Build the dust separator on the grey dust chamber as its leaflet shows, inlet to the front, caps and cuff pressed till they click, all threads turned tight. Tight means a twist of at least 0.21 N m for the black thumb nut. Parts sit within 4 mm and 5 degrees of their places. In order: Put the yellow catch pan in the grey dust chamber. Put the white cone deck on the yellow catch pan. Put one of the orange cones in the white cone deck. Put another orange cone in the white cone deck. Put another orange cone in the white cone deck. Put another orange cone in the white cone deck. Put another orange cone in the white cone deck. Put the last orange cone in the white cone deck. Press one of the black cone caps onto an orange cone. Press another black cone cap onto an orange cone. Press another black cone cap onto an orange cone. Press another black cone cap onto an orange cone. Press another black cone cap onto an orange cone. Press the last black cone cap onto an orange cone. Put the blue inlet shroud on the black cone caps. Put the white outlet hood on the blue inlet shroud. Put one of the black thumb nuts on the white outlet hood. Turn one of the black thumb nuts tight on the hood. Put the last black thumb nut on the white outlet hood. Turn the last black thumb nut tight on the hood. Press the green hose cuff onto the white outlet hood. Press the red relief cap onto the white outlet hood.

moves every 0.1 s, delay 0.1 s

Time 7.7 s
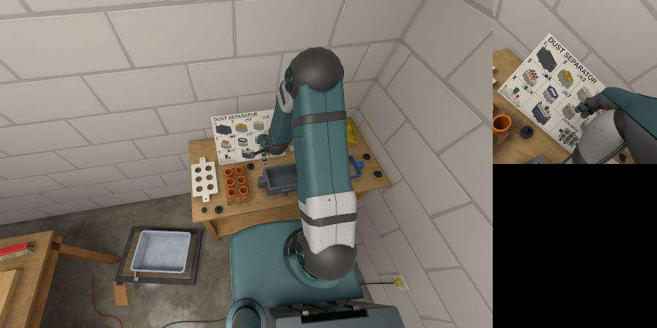C559 R518700387500600500485500599096t515488623i521606624m504606625e530563334 E495559

Re501502493
Re501502492
Re501502491
R500499500e502503490
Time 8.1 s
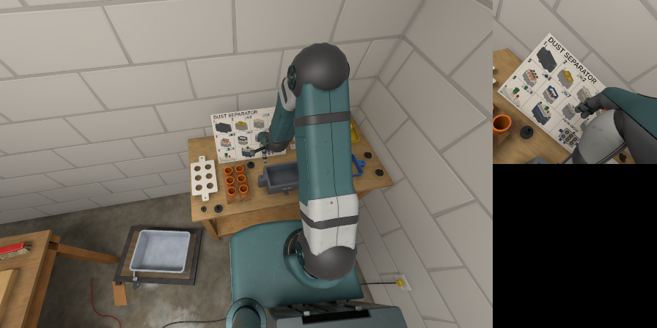C559 R518696387500600500485500599096t515488623i521606624m504606625e530560331 E495559

Re502503489
Re502504488
Re502505486
Re503506485
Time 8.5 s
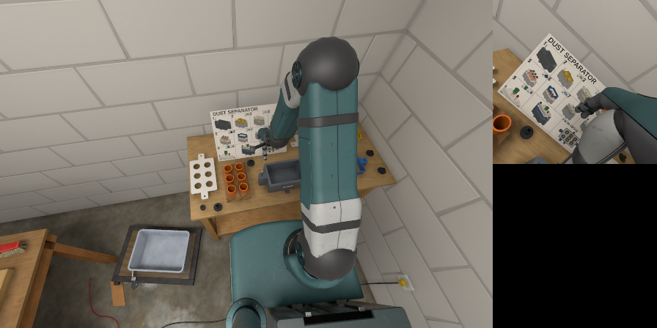C559 R518689387500600500485500599096t515488623i521606624m504606625e531555327 E495559

Re503507484
Re503508483
Re503509482
Re503509482
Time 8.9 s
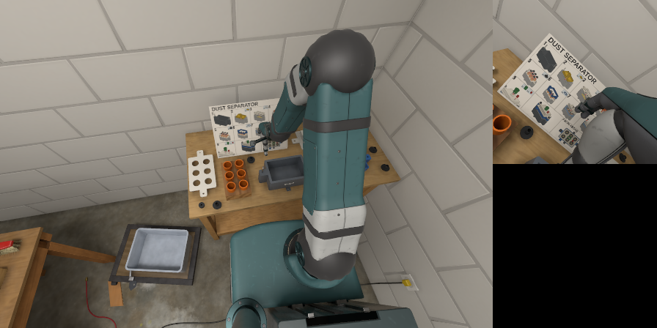C559 R518680387500600500485500599096t515488623i521606624m504606625e532549320 E495559

Re503510482
Re503510482
Re503511483
Re503511483
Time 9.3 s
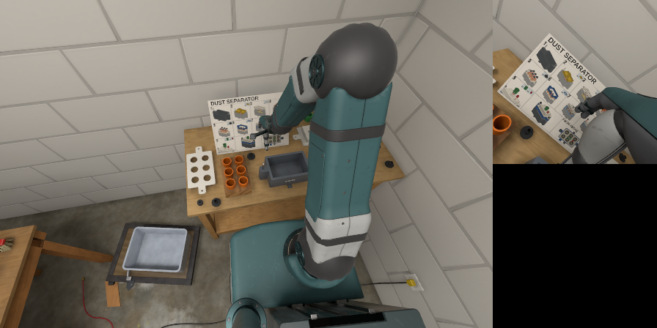C559 R518671387500600500485500599096t515488623i521606624m504606625e533543313 E495559

Re503512483
Re503513483
Re503513483
Re503514484
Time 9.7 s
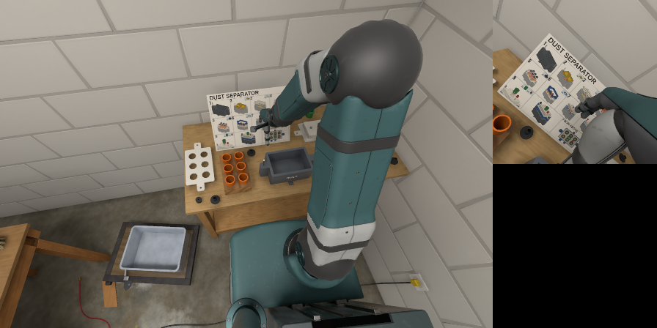C559 R518662387500600500485500599096t515488623i521606624m504606625e534539306 E495559

Re503514484
Re503515484
Re503516484
Re502516484
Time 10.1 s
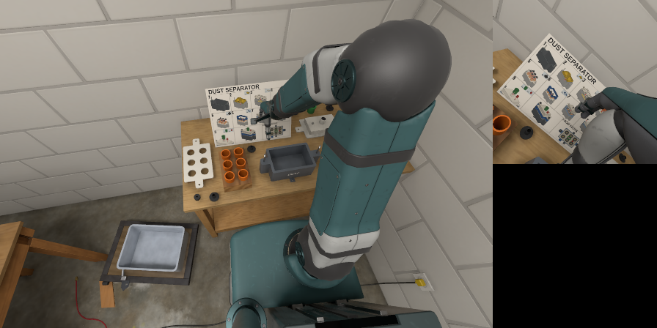C559 R518653387500600500485500599096t515488623i521606624m504606625e535536299 E495559

Re502516485
Re502517486
Re502517487
Re502515489
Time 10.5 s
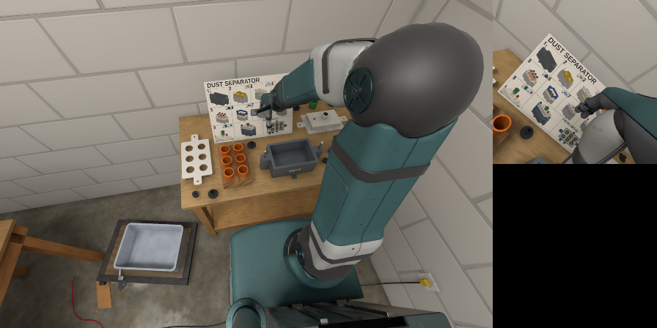C559 R518644387500600500485500599096t515488623i521606624m504606625e536534292 E495559

R500501500e501512492
Re501510493
Re501509494
hold
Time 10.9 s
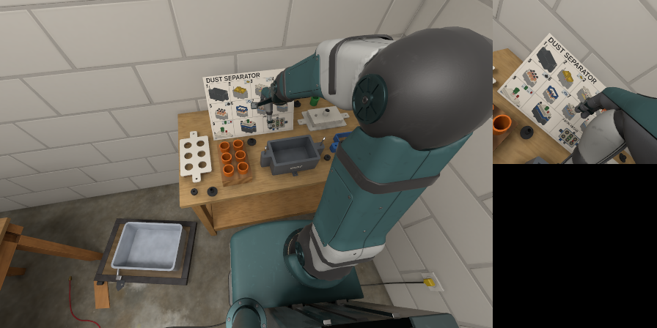C559 R518638387500600500485500599096t515488623i521606624m504606625e537534288 E495559

Re501506496
hold
hold
hold
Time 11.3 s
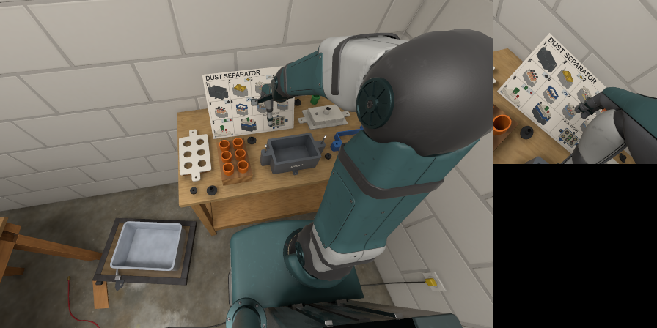C559 R518636387500600500485500599096t515488623i521606624m504606625e537534286 E495559

hold
R497492497500499500500
R491482492500498500500
R479477483500494500500
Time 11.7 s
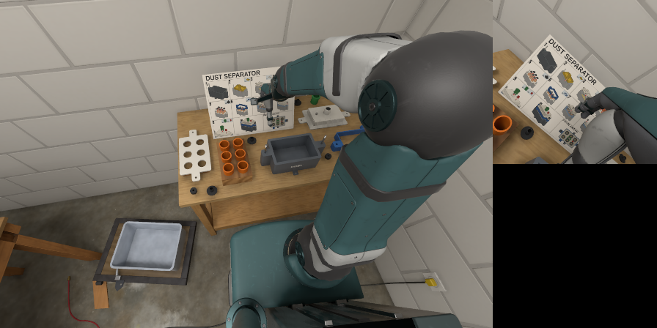C559 R517634386500600500485500599096t515488623i521606624m504606625e537534285 E495559

R468479475500491500500
R460483469500489500500
R456486465500487500500
R454490463499486500500
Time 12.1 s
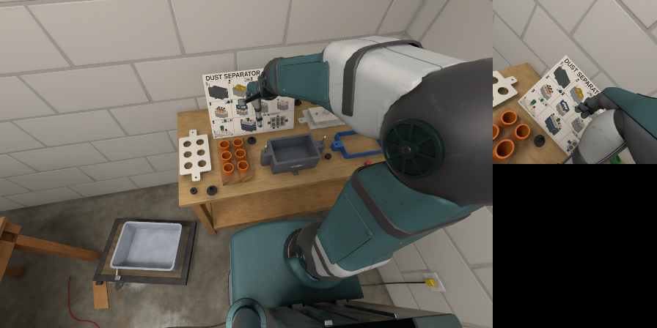C559 R504625375500600501472499596096t515488623i521606624m504606625e538532275 E495559

R452492463499486500500
R451494462499485501500
R450495462500485501500
R450496461499484501500
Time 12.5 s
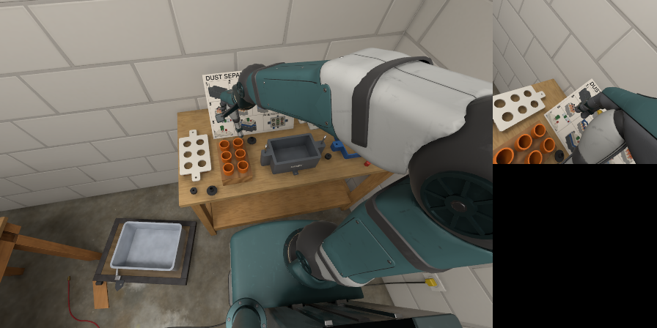C559 R486622361500600500452500588096t515488623i521606624m504606625e540532267 E495559

R450497461499484500500
R450497461499484501500
R450498461499484501500
R450501460499485501500
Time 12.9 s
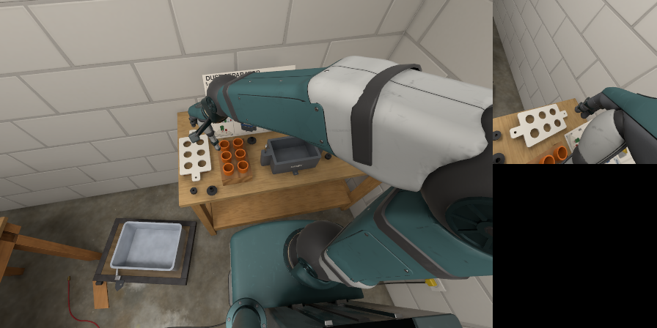C559 R467621346500600500434500575096t515488623i521606624m504606625e542532266 E495559

R451505461499485501500
R456510464500486501500
R462514468500488501500
R474516477499493501500
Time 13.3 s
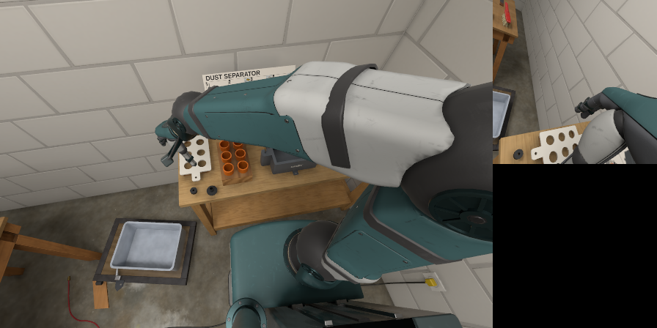C559 R449623332500600500420500560096t515488623i521606624m504606625e539532269 E495559

R485516486499496501500
R493511493
hold
hold
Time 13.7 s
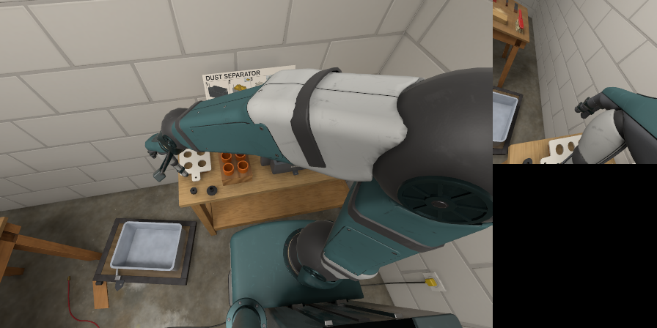C559 R444629327500600500417500556096t515488623i521606624m504606625e534532272 E495559

hold
hold
Ri499500500m500493500
Ri497500500m500467494
Ri495500500m501444473
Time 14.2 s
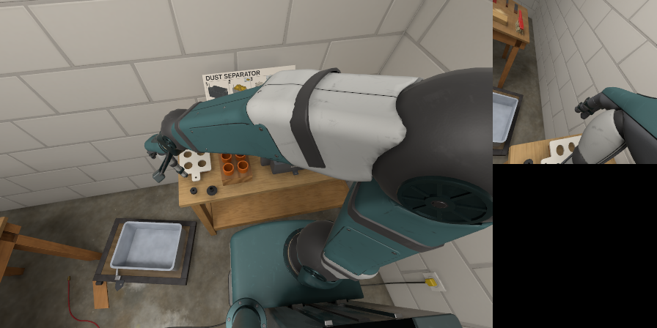C559 R444629327500600500417500556096t515488623i521606624m504602625e534532272 E495559

Ri495500500m502448456
Rm502470460
Rm501490476
hold
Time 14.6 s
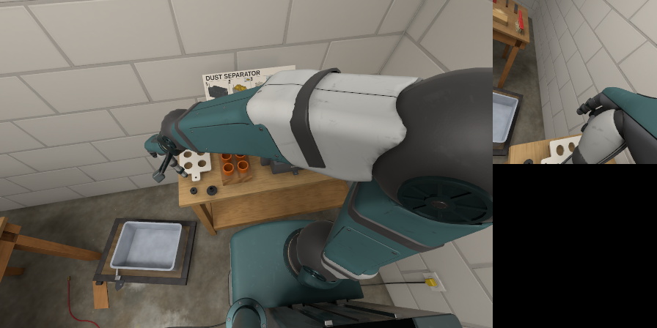C559 R444629327500600500417500556072t515488623i515605624m506545582e534532272 E495559

Rm500499494
hold
B500500499
B500500495
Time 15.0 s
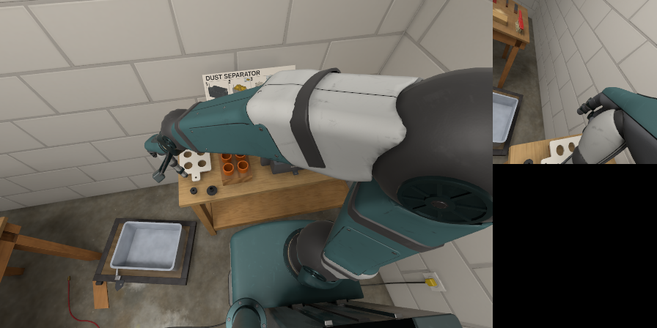C559 R444629327500600500417500556072t515488623i515605624m506543575e534532272 E495559

B500500488
B500500480
R500500501500500500500 B500500472
B500500465
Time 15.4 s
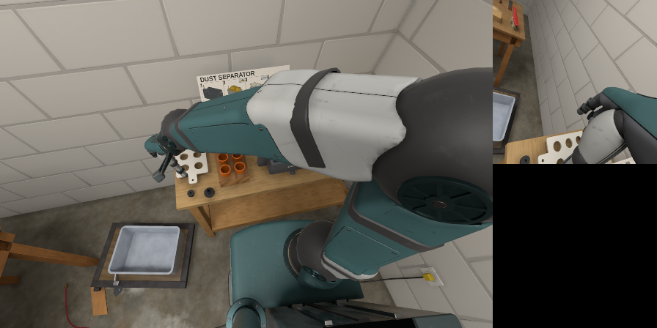C559 R444629327500600500417500556072t515488623i515605624m506543574e534532272 E495559

B500500458
R501500500 B500500452
B500500445
B500500439
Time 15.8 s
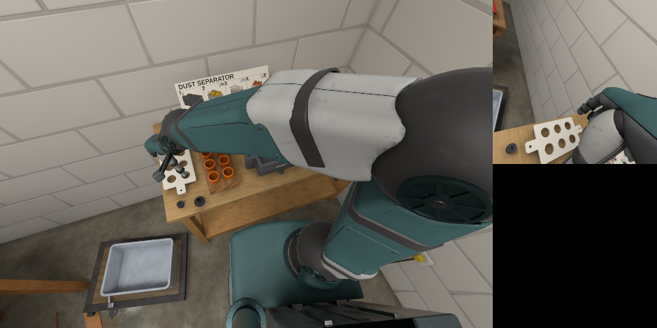C559 R444629327500600500417500556071t515488623i515605624m506543574e534532272 E495559

B500500434
R501500501 B500500429
B500500425
B500500421
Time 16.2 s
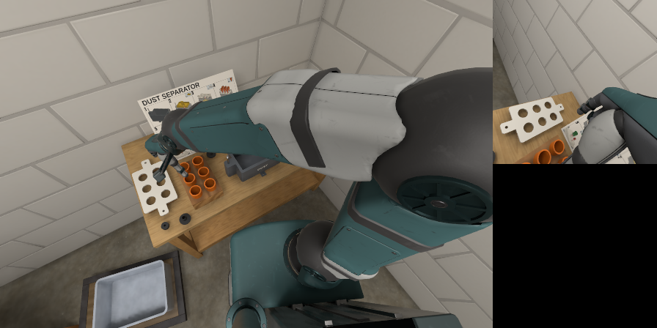C559 R444629328500600500417500556071t515488623i515605624m506543574e533532272 E495559

B500500418
B500500415
B500500414
B500500412
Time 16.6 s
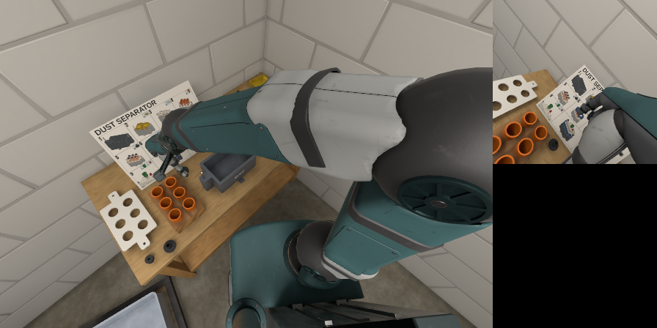C559 R444629328500600500417500556071t515488623i515605624m506543574e533532272 E495559

B500500412
B500500412
B500500413
B500500415
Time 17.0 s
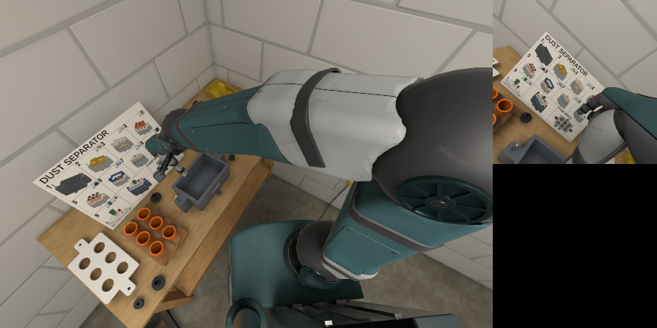C559 R444629328500600500417500556071t515488623i515605624m506543574e533532272 E495559

B500500418
B500500420
B500500423
B500500428
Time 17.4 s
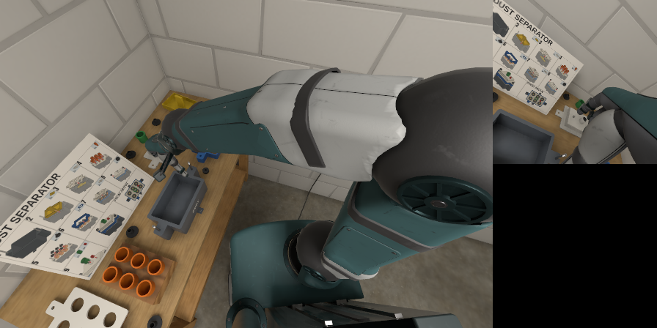C559 R444629328500600500417500556071t515488623i515605624m506543574e533532272 E495559

B500500434
B500500439
R500500500 B500500445
B500500451
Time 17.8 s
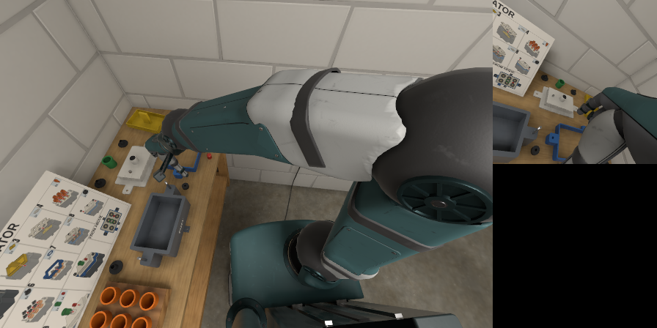C559 R444629328500600500417500556071t515488623i515605624m506543574e534532272 E495559

B500500458
B500500464
R500500500 B500500472
B500500479
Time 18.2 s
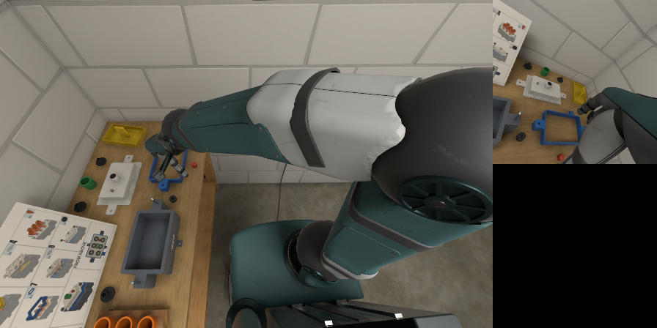C559 R444629327500600500417500556071t515488623i515605624m506543574e534532272 E495559

R500499499 B500500487
R500499499
B505500499
B514500501
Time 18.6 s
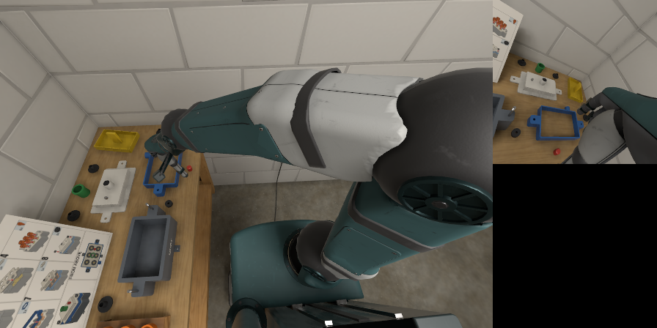C559 R444628327500600500417500556071t515488623i515605624m506543574e534532272 E495559

B526500501
B536500501
B545500500
B553500500
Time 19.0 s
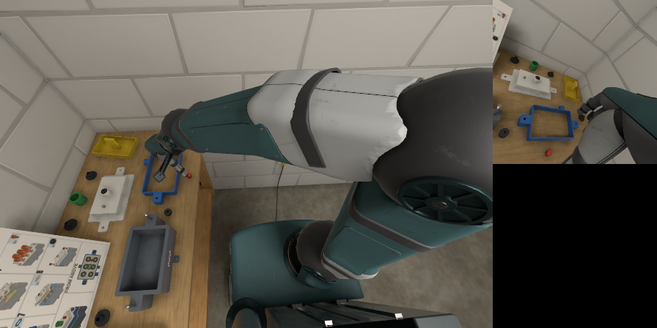C559 R444628327500600500417500556071t515488623i515605624m506543574e534532270 E495559

B560500500
B565500500
B568500500
B571500500
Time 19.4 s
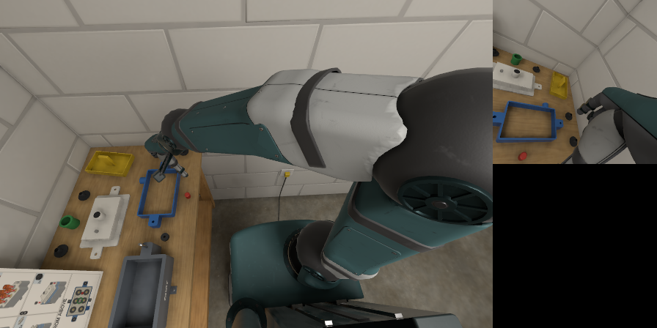C559 R444629327500600500417500556071t515488623i515605624m506543574e534532269 E495559

B571500500
B570500500
B566500500
R500500499 B562500500
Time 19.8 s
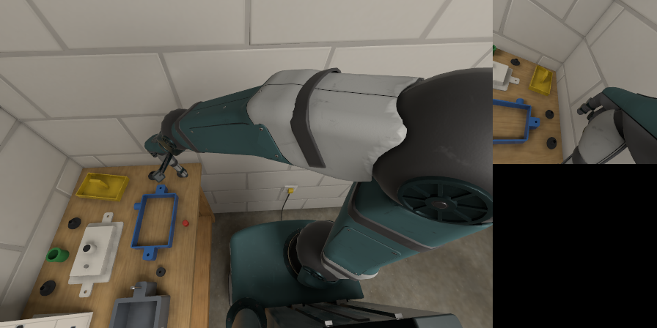C559 R444629327500600500417500556071t515488623i515605624m506543574e534532268 E495559

B555500500
B548500500
B539500500
B529500500
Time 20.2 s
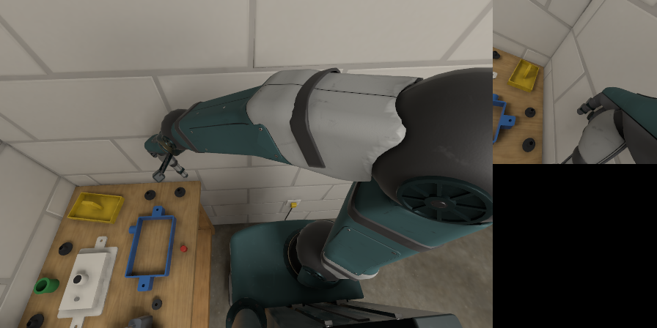C559 R444629327500600499417500556071t515488623i515605624m506543574e534532270 E495559

B518500500
B507500501
B501500508
B499500521
